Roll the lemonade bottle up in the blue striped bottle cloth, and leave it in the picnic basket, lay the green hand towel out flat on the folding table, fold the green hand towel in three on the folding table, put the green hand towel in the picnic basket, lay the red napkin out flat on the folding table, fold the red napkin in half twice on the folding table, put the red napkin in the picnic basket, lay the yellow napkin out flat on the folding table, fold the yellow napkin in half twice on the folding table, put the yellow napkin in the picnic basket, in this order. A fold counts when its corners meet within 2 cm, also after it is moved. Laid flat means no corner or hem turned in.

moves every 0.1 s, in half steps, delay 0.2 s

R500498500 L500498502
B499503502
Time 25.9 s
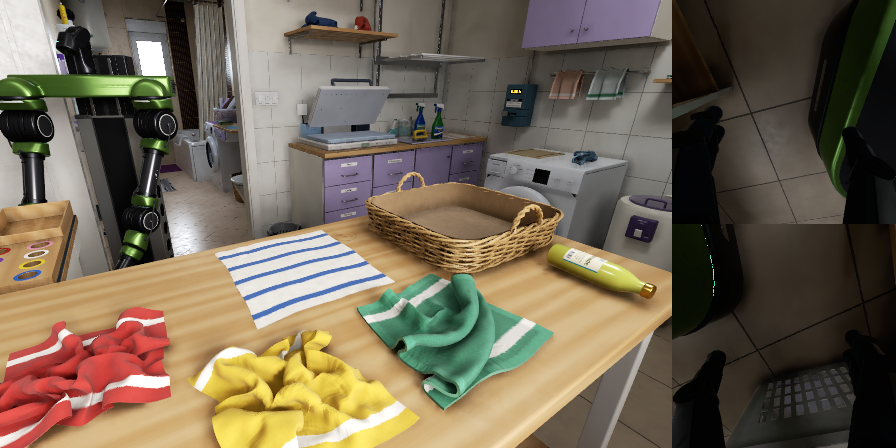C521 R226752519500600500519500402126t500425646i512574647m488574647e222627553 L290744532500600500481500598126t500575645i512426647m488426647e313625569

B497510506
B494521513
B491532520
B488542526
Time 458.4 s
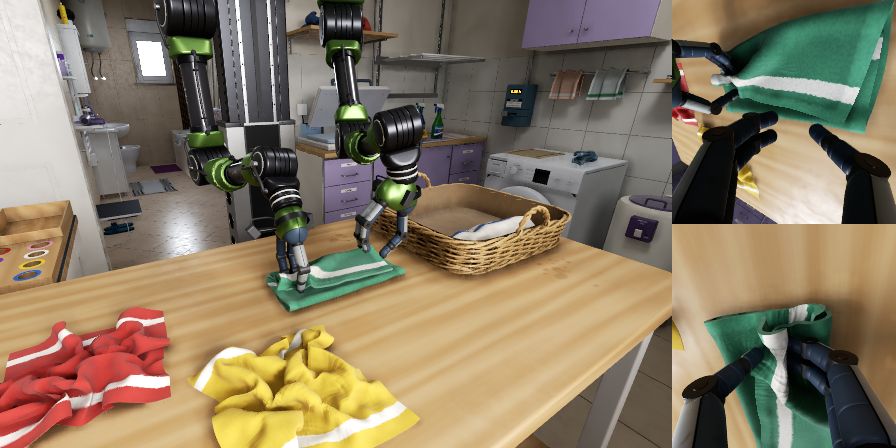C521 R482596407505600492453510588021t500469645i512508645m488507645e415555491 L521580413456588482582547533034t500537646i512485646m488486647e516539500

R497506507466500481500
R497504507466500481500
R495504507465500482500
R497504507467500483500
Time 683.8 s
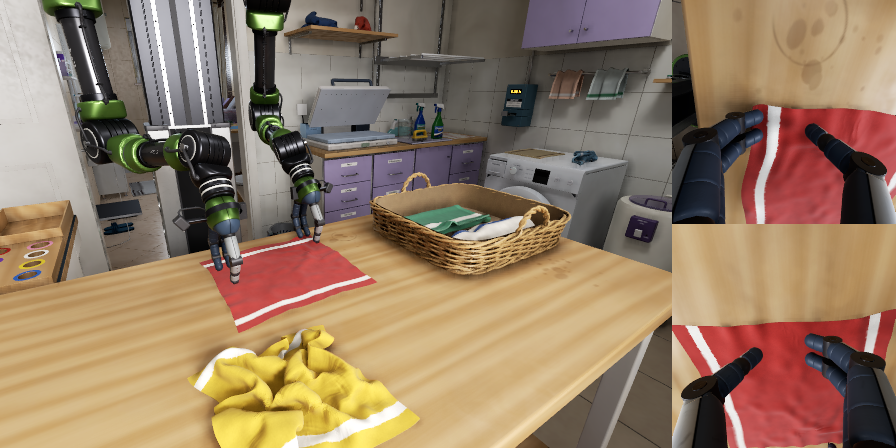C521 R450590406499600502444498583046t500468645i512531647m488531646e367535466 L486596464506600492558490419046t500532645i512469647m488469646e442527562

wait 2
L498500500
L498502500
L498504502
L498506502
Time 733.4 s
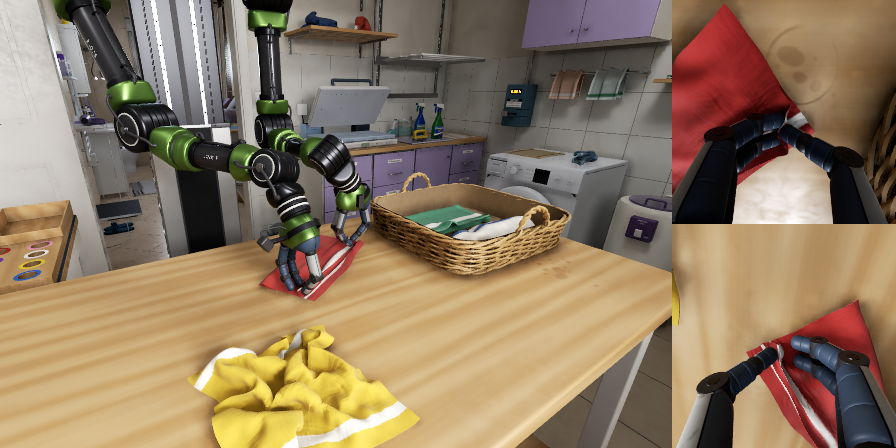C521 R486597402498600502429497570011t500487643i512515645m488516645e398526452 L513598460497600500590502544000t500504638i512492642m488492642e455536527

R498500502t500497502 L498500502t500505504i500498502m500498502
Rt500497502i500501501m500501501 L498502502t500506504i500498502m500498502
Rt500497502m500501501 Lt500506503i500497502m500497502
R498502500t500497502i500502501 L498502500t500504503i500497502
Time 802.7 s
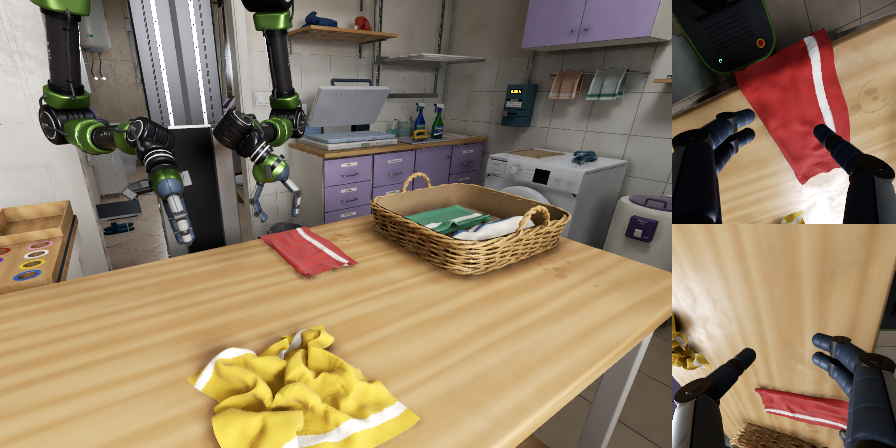C521 R424578421527594479456531584062t500460646i512539646m488539647e327527489 L465581466514599494599486504061t500540645i512462646m488462646e463532551

R495500531489498494500 L478490491489542486500t500508501
R495500531489498494500 L478490489489542486500i500496500
R497500531489498494500 L476490490489542484500
R497500531489498494500 L474492490489542484500
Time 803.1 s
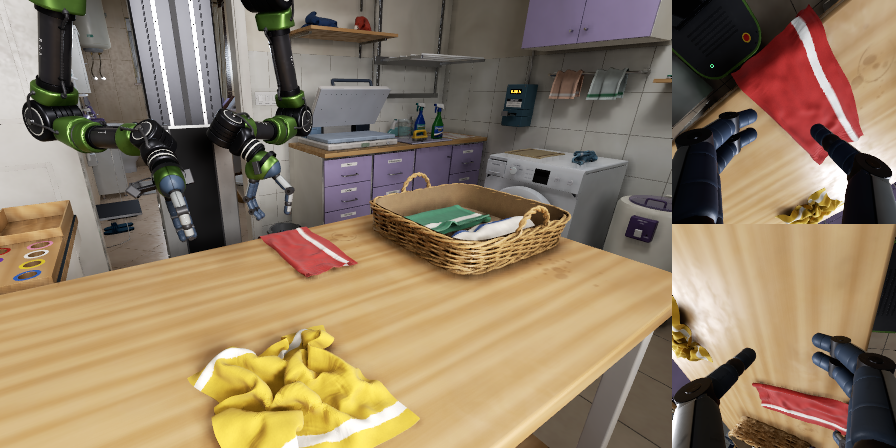C521 R423578426530592474456538582062t500460646i512539646m488539647e320525487 L462579464520597485596478482060t500539646i512462647m488462647e468530554

R497502529489500494500 L474492490489542486500
R497500529491500493500 L476494490491542485500
R497500529491500493500 L476494490491542485500
R499500531489498494500 L476498492489542484500
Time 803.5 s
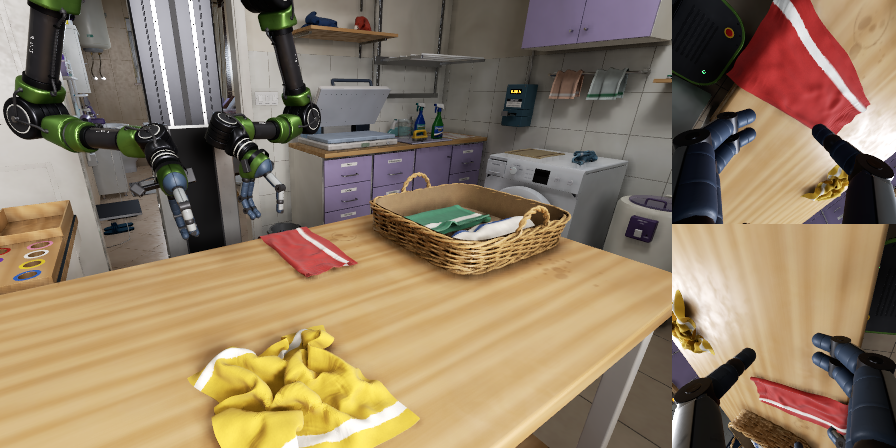C521 R423578430533589468457544579062t500460646i512539646m488539647e314523481 L458578462524594475587468463062t500540646i512461647m488461647e474528556

R499500531489498494500 L476498492487542484500
R499500531487498494500 L476500492485540484500
R499502529487498494500 L476500492483540485500
R499502529485498492500 L474502492481538485500
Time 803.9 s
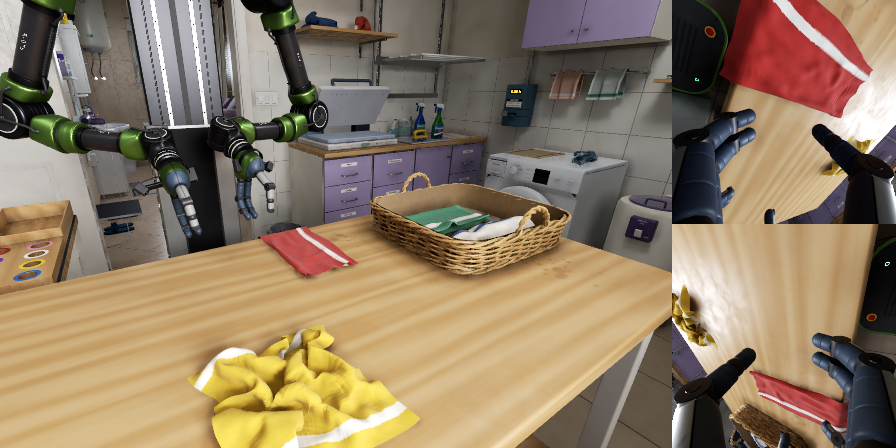C521 R423578435536586464458550576062t500460646i512539646m488539647e311522473 L455577460525590464573458446062t500540646i512461647m488461647e480527557

R501500528485500492500 L475502494481538483500
R501500530484500490500 L475502494481538483500
R501500530486500490500 L475502494481538483500
R501500528487498492500 L477502494481538485500
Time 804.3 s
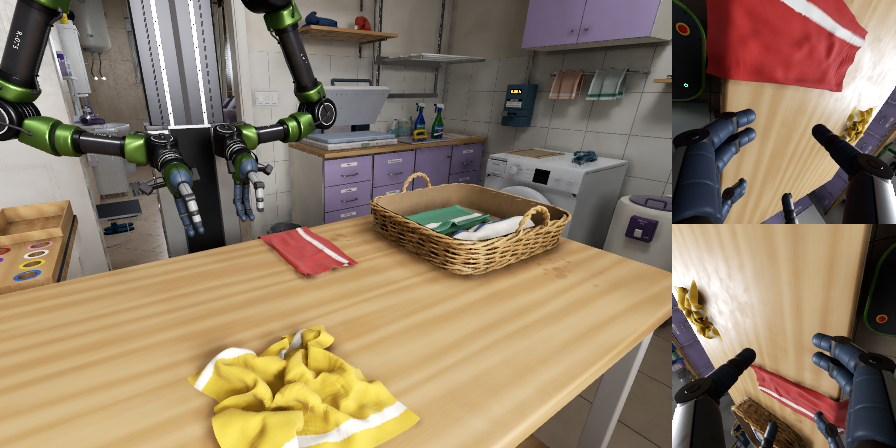C521 R422579439540581457460558571062t500460646i512539646m488539647e311521463 L451577458524583450557447437062t500540646i512461647m488461647e487524556

R502500522489498494500 L481500495486528488500
hold
R501500506498500498500
hold
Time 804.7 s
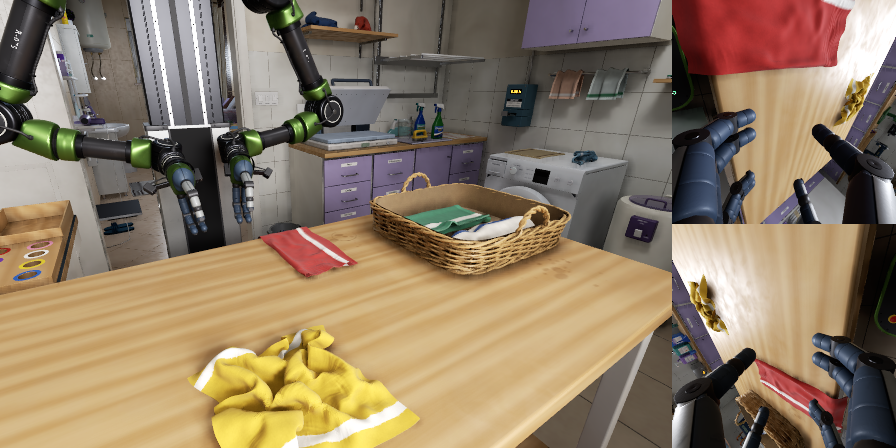C521 R423579443544576452462564567062t500460646i512539646m488539647e314522453 L447577457520577439540437434062t500540646i512461647m488461647e493523555

hold
B500501500
B496507501
B490519503
B483533505
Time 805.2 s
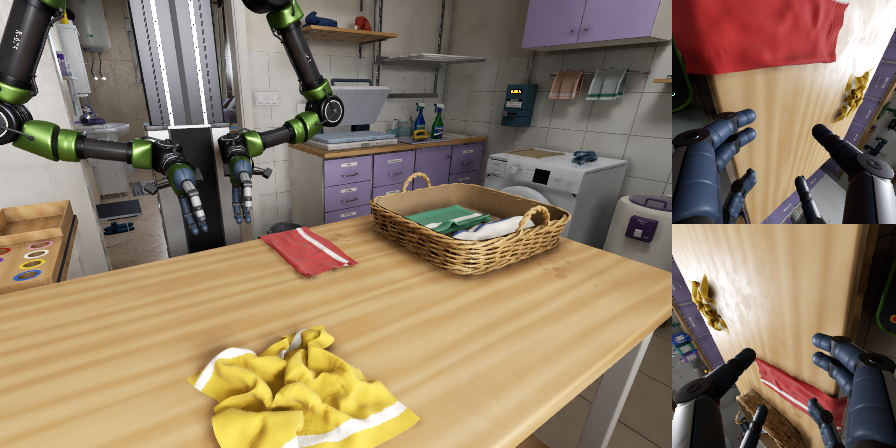C521 R423579443544575451462565566062t500460646i512539646m488539647e315522452 L447577457520576438538436433062t500540646i512461647m488461647e494522555

B478545506
B474552507
B473554508
B474551508
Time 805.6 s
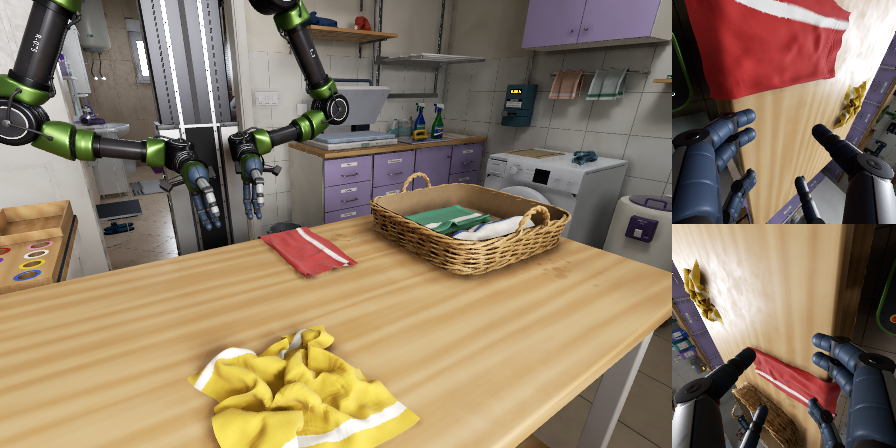C521 R431579454545576452462564566062t500460646i512539646m488539647e324522462 L454577468521576439539436434062t500540646i512461647m488461647e501522568

B478544506
B483534505
B490521503
hold
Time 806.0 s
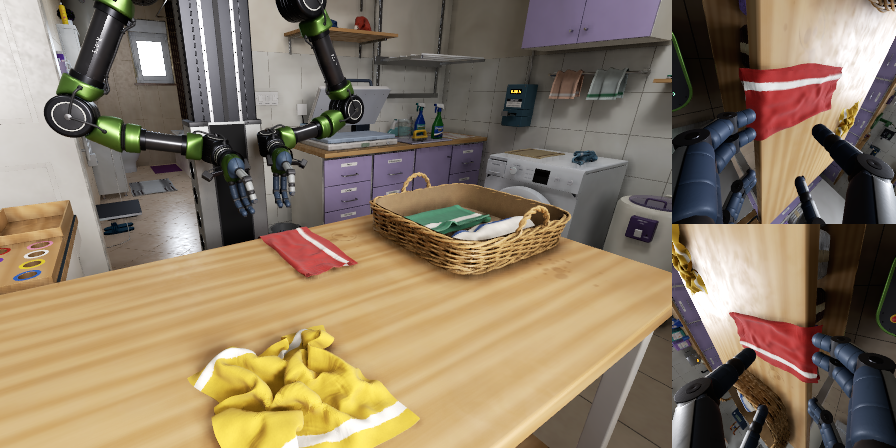C521 R447578477545575453460565565062t500460646i512539646m488539647e338522481 L470577492521576438541436435062t500540646i512461647m488461647e513522590

hold
hold
hold
hold
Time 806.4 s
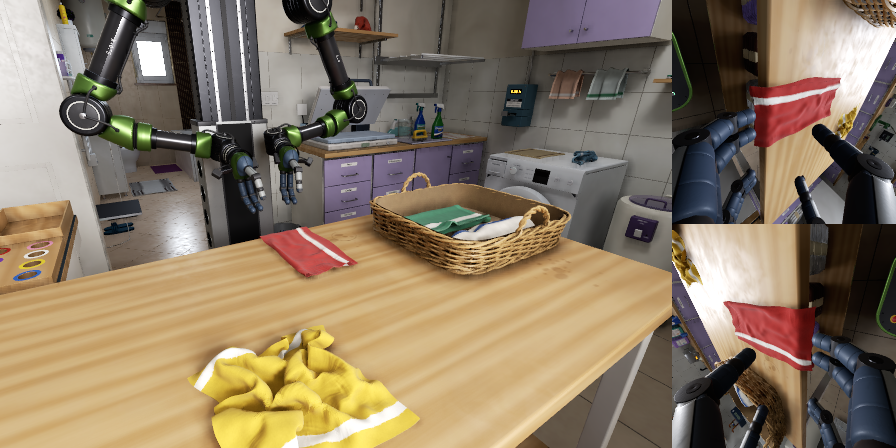C521 R449578482546575453460565565062t500460646i512539646m488539647e341522486 L473577496522576439541436435062t500540646i512461647m488461647e515523595

hold
hold
hold
hold
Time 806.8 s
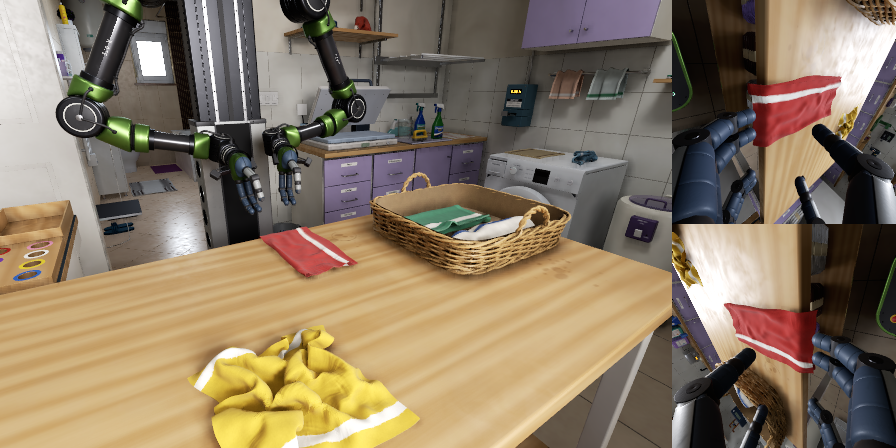C521 R449579481546576453460565565062t500460646i512539646m488539647e341522486 L473577495522576439541436435062t500540646i512461647m488461647e515522596

hold
Rt500496500i500504500m500504500 Lt500504500i500496500m500496500
R500504500 L500506500
R500508502 L500510502
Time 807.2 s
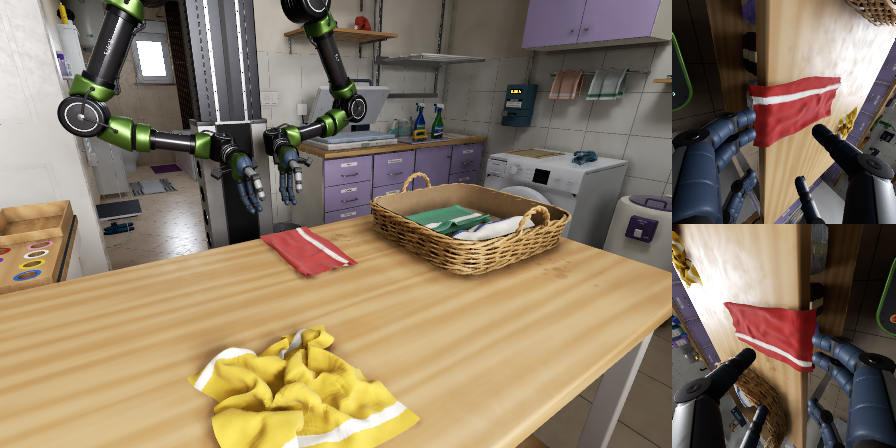C521 R449579481546576453460565565062t500460646i512539646m488539647e341522486 L473577496522576439541436435062t500540646i512461647m488461647e516522596

R502512500498500498500 L502514500498500498500
R502514500 L500514500
R500514498 L500514498498500498500
R500514498 L500516500498500498500
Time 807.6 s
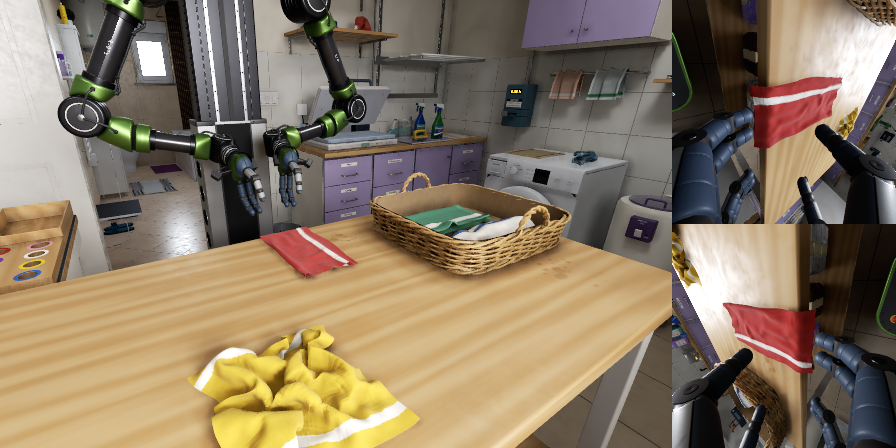C521 R449580481546575453460565565069t500456646i512542646m488542647e342522486 L473579496522576439541436435069t500544646i512458647m488458647e515522595

R500514500498500498500 L502516500
R502514500 L502516500
R500514500 L502516500498500498500
R502514500 L500514500
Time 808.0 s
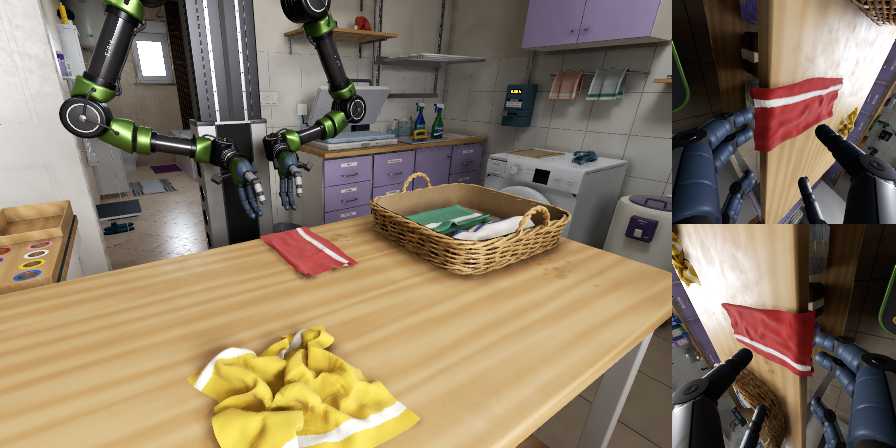C521 R450582481547575452460566564069t500456646i512542646m488542646e342523486 L473581495523575438540434436069t500544646i512458647m488458647e515523595

R500514500498500500500 L500514498
R502514500498500498500 L500514498498500498500
R502514500 L500516498
R502514498498500498500 L500516500498500498500
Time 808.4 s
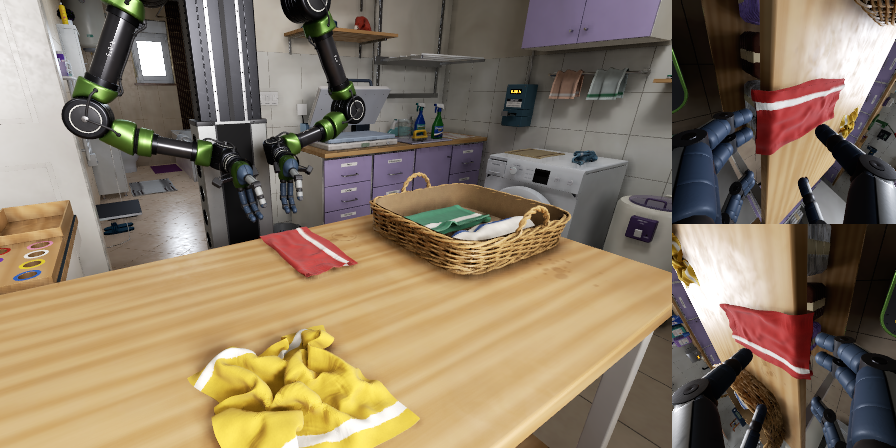C521 R450584481547574452461566563069t500456646i512542646m488542646e343523487 L473583495523574437540434437069t500544646i512458647m488458647e514523594

R500514498 L500516500
R500514498498500498500 L502516500498500498500
R500514500 L502514498
R502514500498500498500 L502516498498500498500
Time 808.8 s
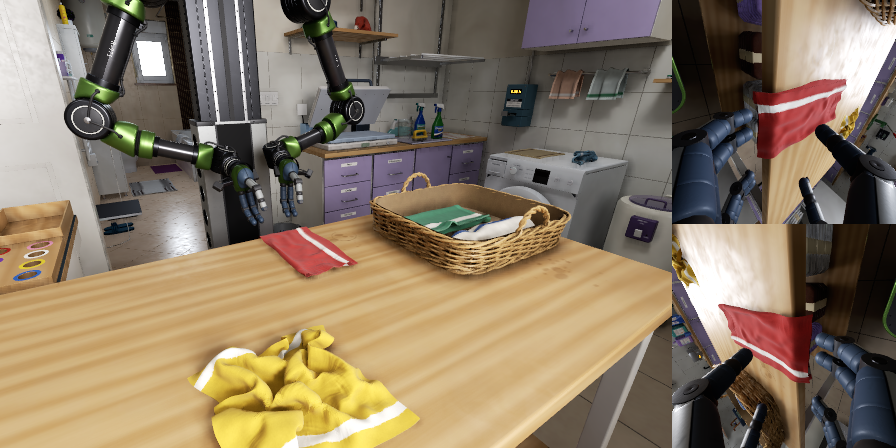C521 R450586480547573451461568563069t500456646i512542646m488542646e344524487 L473586495524573436539433437069t500544646i512458647m488458647e513524593

R502514500498500498500 L500514498498500498500
R502514498 L500516500
R500514498 L500516500498500498500
R502514498498500500500 L500514498
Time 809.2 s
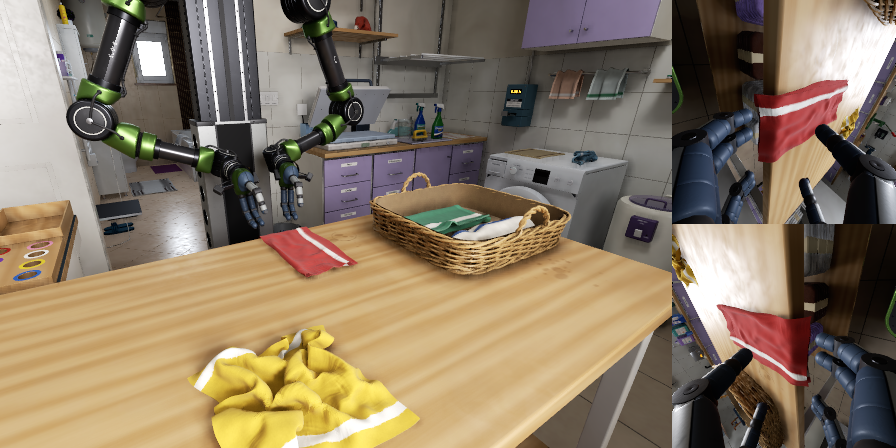C521 R450589480548572450462569562069t500456646i512542646m488542646e345524487 L474588494524572435539432438069t500544646i512458647m488458647e512525593

R502514500 L502514498
R502514500 L502514498
R502514500 L502516500
R500516498 L502516500
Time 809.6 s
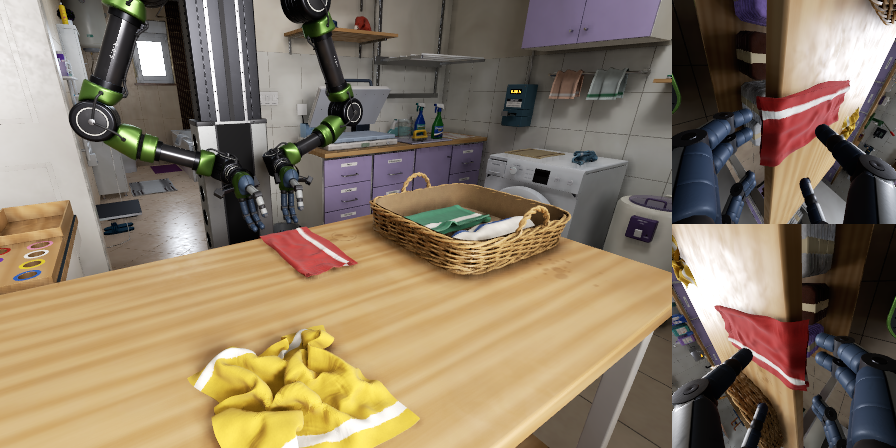C521 R451591479548571449462569561069t500456646i512542646m488542646e346525488 L474591494525571435538431439069t500544646i512458647m488458647e511525592

R500516498 L502516500
R500514498500500498500 L500514498498502500500
R502514498 L500514498
R502514498498500498500 L502514498498500498500
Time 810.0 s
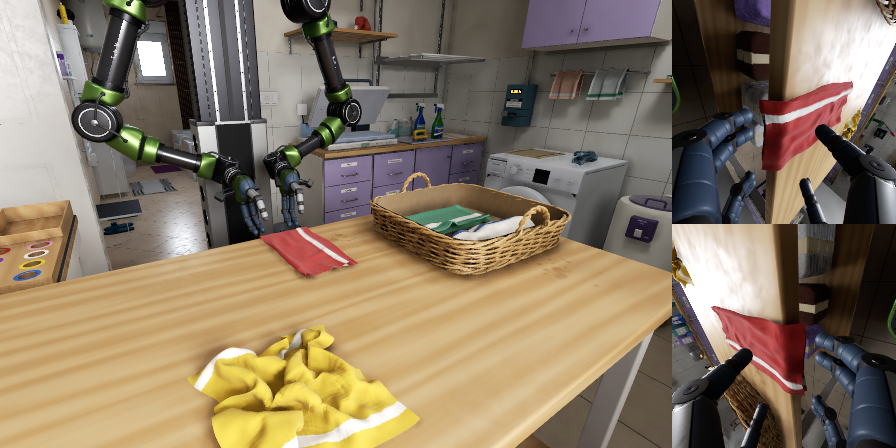C521 R451593479548571449462569561069t500456646i512542646m488542646e347526489 L474593494525571435538431439069t500544646i512458647m488458647e510526592

R502514498 L502514498
R502514498 L502516498
R502516498 L502516498
R502516498 L502514498
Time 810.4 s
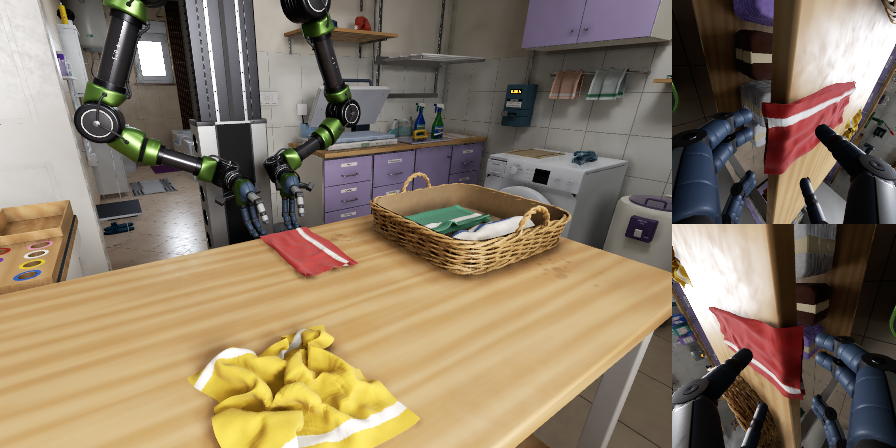C521 R451596479549571449462570561069t500456646i512542646m488542646e348526490 L474596493525571434538430440069t500544646i512458647m488458647e509526591

R501514496 L504514497
R501514496 L503514495
R503512495 L503512493
R505512493 L503512493
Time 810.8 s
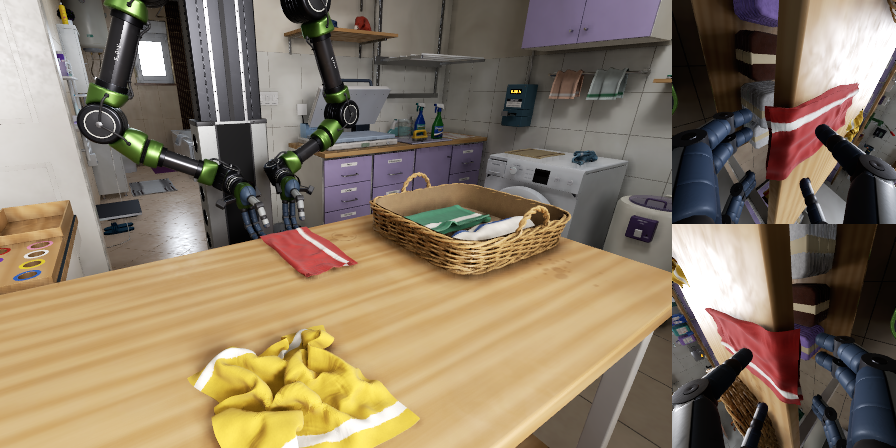C521 R451598478549570448462570560069t500456646i512542646m488542646e349527491 L475598493525570434538430440069t500544646i512458647m488458647e508527591

R505510491 L505510491
R506508489 L507508491
R507506491 L506506489
R508506488 L508506488
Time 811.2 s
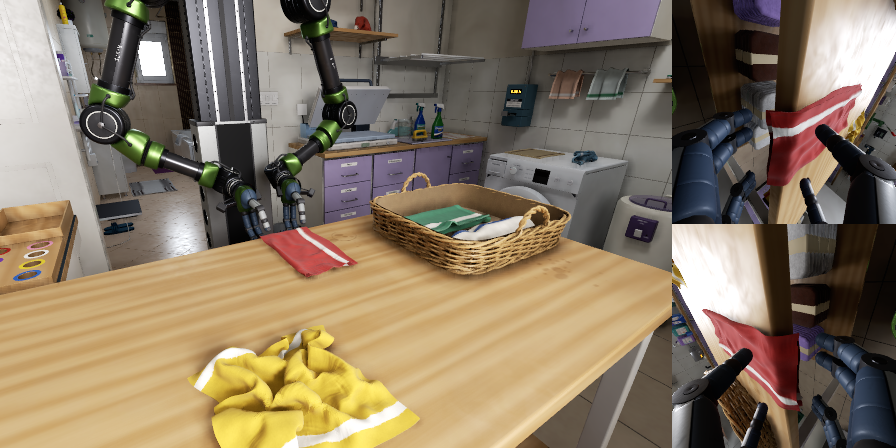C521 R452600477549570448462570560069t500456646i512542646m488542646e349527493 L475600492525570434538430440069t500544646i512458647m488458647e506528591

R508504488 L508504488
R508502487 L508502488
R508500487 L508500488
R508500487 L508498487
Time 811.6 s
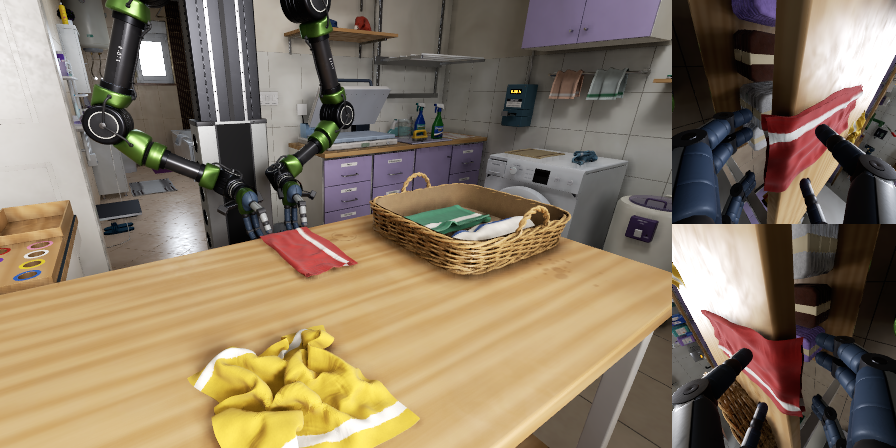C521 R453601475549570448462570560069t500456646i512542646m488542646e350528495 L477601490525571434538430440069t500544646i512458647m488458647e504528592

R506500489 L508498487
R506500489 L508500488
R505498491 L507500491
hold
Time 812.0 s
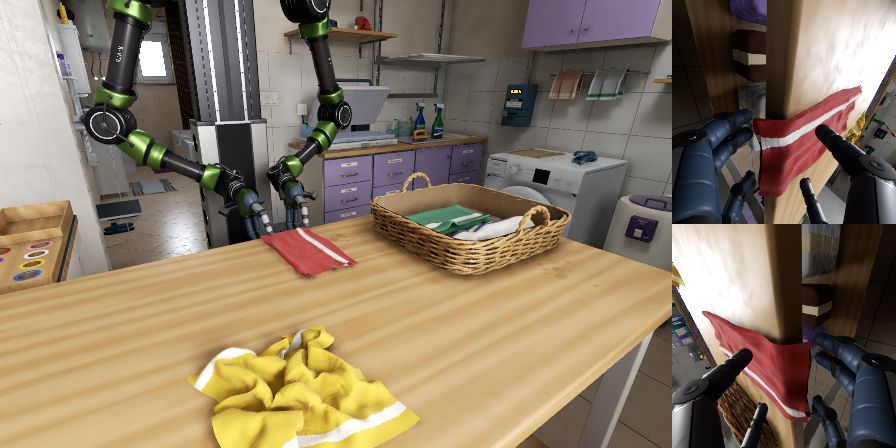C521 R455601473549570448462570560069t500456646i512542646m488542646e350528498 L478601487525571434538430440069t500544646i512458647m488458647e501528593

R502498498
hold
hold
R500500500
